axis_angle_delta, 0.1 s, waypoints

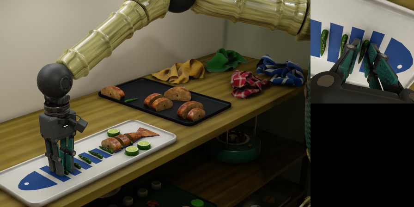R 819 216 28, -1 0 -100, 53 85 0, 20. Base. Camera 353 1331 656, 18 -92 -36, -98 -19 0

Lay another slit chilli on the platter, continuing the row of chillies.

position: 0.0 0.0 0.0; rotation: 0.37 -0.37 -0.85 0.8; gripper: 2.4
base: 0.0 0.0 0.0
